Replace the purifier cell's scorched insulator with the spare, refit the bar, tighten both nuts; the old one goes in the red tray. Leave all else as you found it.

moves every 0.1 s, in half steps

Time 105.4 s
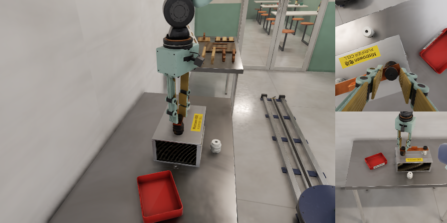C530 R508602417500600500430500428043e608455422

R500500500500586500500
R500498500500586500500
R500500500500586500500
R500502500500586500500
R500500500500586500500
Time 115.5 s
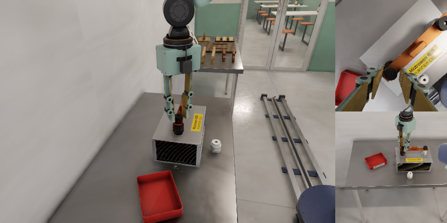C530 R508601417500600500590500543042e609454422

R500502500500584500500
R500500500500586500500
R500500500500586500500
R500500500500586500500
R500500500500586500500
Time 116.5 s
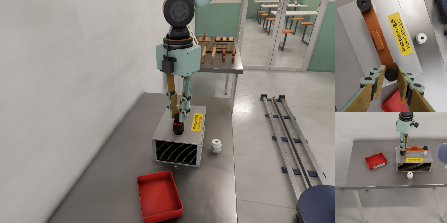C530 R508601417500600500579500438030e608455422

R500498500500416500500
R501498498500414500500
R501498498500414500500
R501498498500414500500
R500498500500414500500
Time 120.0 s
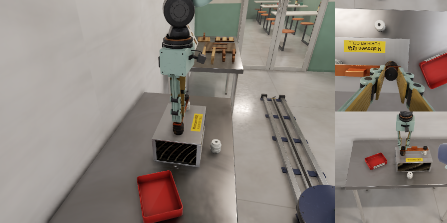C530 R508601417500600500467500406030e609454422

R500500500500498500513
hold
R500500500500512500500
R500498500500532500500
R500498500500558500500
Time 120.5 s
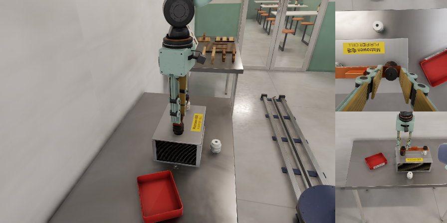C530 R508601417500600500462500407043e609454422

R500500500500576500500
R500502500500584500500
R500500500500586500500
R500498500500586500500
R500500500500586500500
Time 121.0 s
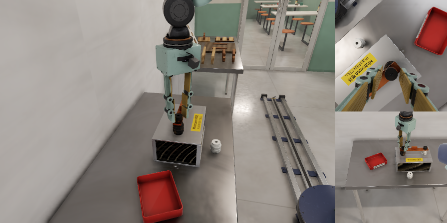C530 R508601417500600500408500460043e609454422

R500502500500586500500
R500500500500586500500
R500498500500586500500
R500500500500586500500
R500502500500586500500
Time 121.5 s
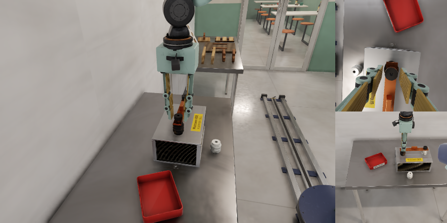C530 R508601417500600500404500528043e609454422

R500500500500584500500
R500498500500584500500
R500500500500586500500
R500502500500586500500
R500500500500586500500
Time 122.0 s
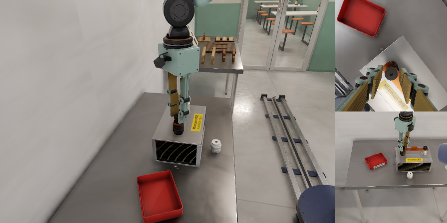C530 R508601417500600500457500590043e609454422

R500498500500586500500
R500500500500586500500
R500502500500586500500
R500500500500586500500
R500498500500586500500
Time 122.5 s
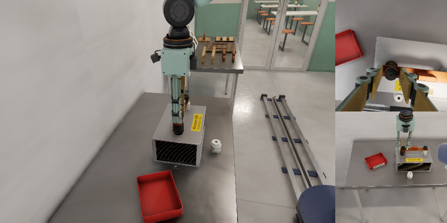C530 R508601417500600500532500595043e609454422

R500500500500586500500
R500502500500586500500
R500500500500586500500
R500498500500584500500
R500500500500584500500
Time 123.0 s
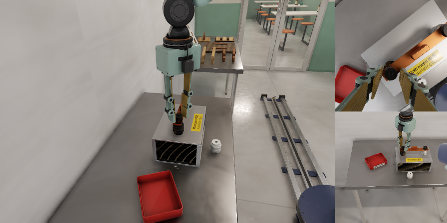C530 R508601417500600500589500546043e609454422

R500500500500586500500
R500500500500586500500
R500500500500586500500
R500500500500586500500
R500500500500586500500
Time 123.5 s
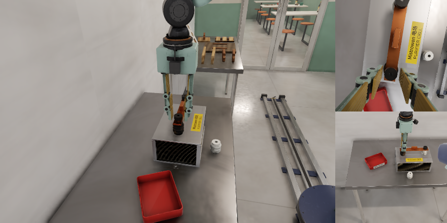C530 R508601417500600500596500471043e608455422

R500500500500586500500
R500500500500568500476
R500500500500538500500
R500498500500494500500
R500500500500450500500
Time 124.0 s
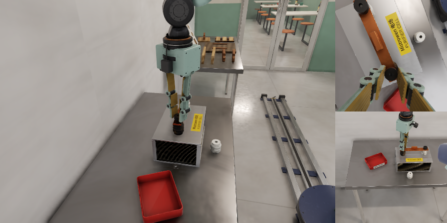C530 R508601417500600500574500433030e608455422

R500500500500424500500
R500500500500414500500
R501500498500414500500
R501500498500414500500
R501500498500414500500
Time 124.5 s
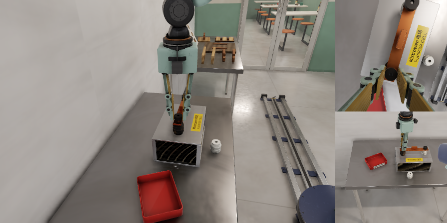C530 R508601417500600500600500499029e609454422

R500500500500416500500
R501500498500416500500
R501500498500416500500
R503500499500414500500
R503500499498414499500
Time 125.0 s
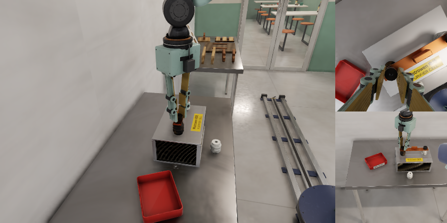C530 R508601417500600500573500568029e609454422

R503500499498416499500
R503500499500416500500
R503500499500414500500
R503500499501414498500
R502500501501416498500
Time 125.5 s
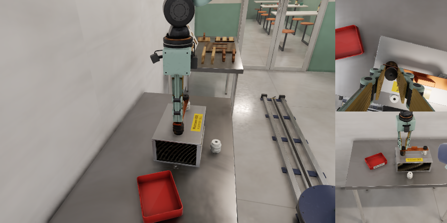C530 R508601417499600500513500599029e609454422

R502500501501416498500
R502500501500416500500
R503500499500416500500
R502500501501414498500
R502500501501414498500
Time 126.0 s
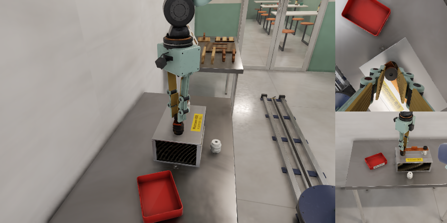C530 R508601416500600500435500576029e609454422

R502500501500416500500
R502500501500416500500
R502500501501414498500
R502500501501416498500
R502500501500414500500
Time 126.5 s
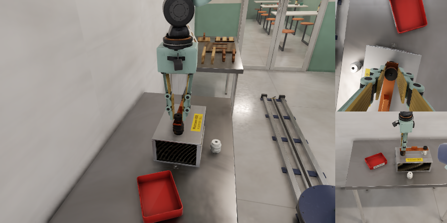C530 R508601416500600500401500511029e609454422

R502500501500416500500
R502500501501416498500
R500500500501416498500
R500500500500414500500
R499500502500414500500
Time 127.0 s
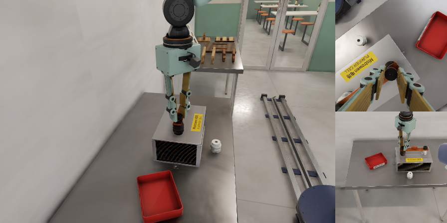C530 R508601416500600500421500439029e609454422

R499500502500416500500
R500500500500416500500
R500500500500438500500
hold
hold
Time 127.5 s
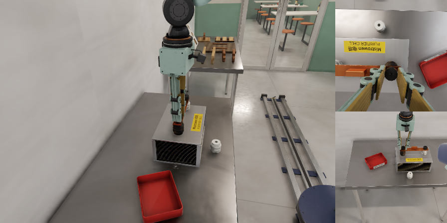C530 R508601417500600500466500406029e609454422

R500500500500500500500
hold
R500500500500500500513
R500500500500498500500
hold
R500500500500508500500
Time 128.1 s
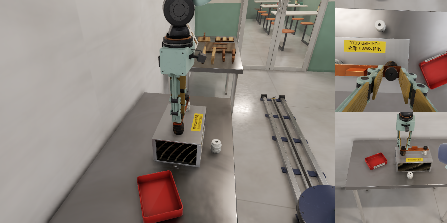C530 R508601417500600500468500405043e609454422

R500500500500524500500
R500500500500550500500
R500500500500570500500
R500500500500582500500
R500500500500586500500
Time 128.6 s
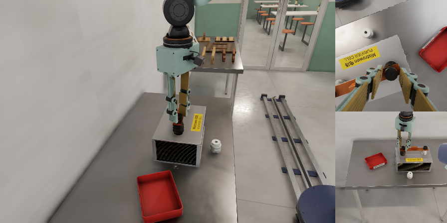C530 R508601417500600500428500430043e609454422

R500500500500586500500
R500500500500586500500
R500500500500586500500
R500500500501586498500
R500500500501586498500
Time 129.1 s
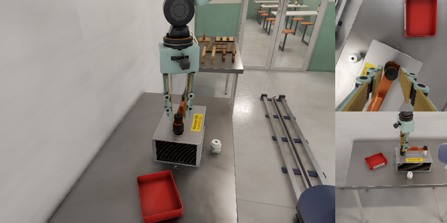C530 R508601417500600500400500492043e609454422

R500502500500586500500
R500500500500586500500
R500498500500586500500
R500500500500586500500
R500500500502586501500
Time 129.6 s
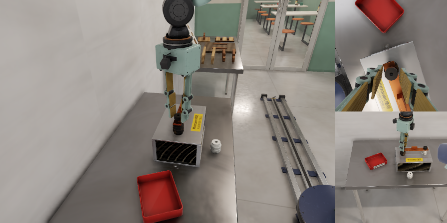C530 R508601417500600500423500564043e609454422

R500500500502586501500
R500500500500586500500
R500500500500584500500
R500500500500584500500
R500502500500586500500
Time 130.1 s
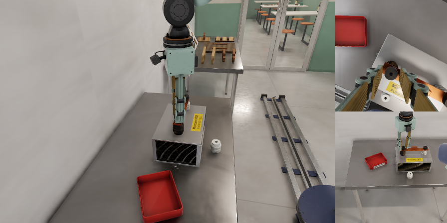C530 R508601417500600500497500600043e609454422

R500500500500586500500
R500500500500586500500
R500500500500586500500
R500500500500586500500
R500500500500584500500
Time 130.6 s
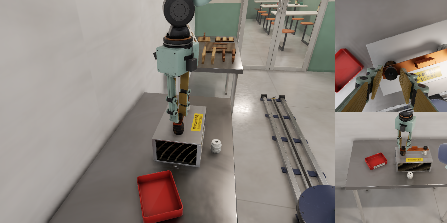C530 R508601417500600500562500579043e609454422

R500500500500586500500
R500500500500586500500
R500500500500586500500
R500500500500584500500
R500498500500586500500
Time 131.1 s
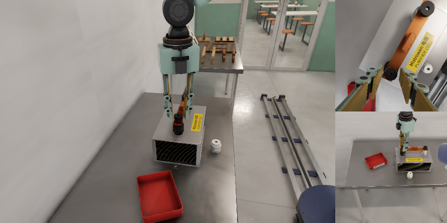C530 R508601417500600500600500506043e608454422

R500500500500586500500
R500500500500586500500
R500500500500584500500
R500500500500576500476
R500500500500548500500
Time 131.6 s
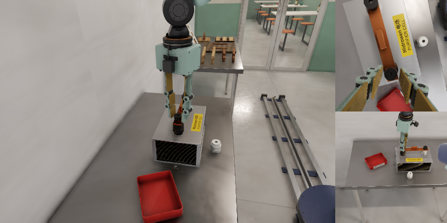C530 R508601417500600500577500436043e609454422

R500500500500508500500
R500500500500462500500
R500500500500428500500
R500500500500412500500
R501500498500412500500
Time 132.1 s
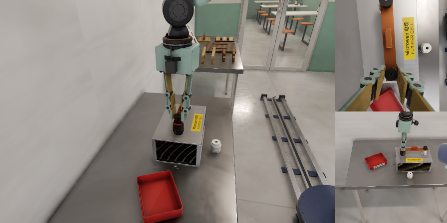C530 R508601417500600500591500458030e608455422

R501500498500414500500
R501500498500414500500
R500500500500412500500
R500500500500412500500
R503500499500412500500
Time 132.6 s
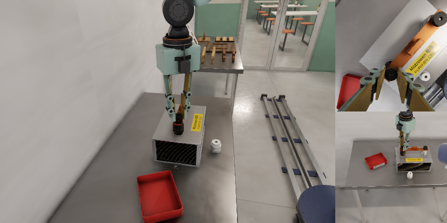C530 R508601417500600500594500534030e608455422

R503500499500412500500
R503500499498414499500
R503500499498414499500
R503500499500414500500
R503500499500412500500
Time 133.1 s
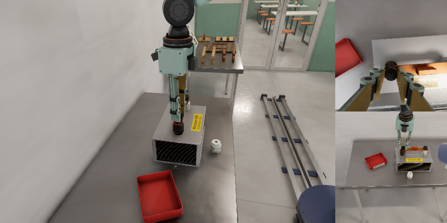C530 R508601417500600500536500593030e609454422

R502500501499412497500
R502500501499412497500
R502500501500414500500
R503500499500414500500
R503500499500414500500
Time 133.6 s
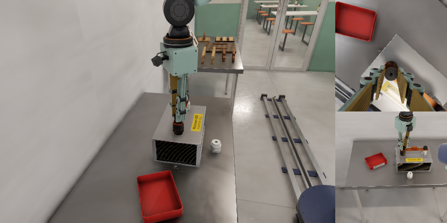C530 R508601417500600500459500591030e609454422

R502500501501414498500
R502500501500414500500
R502500501500412500500
R502500501500412500500
R502500501501412498500
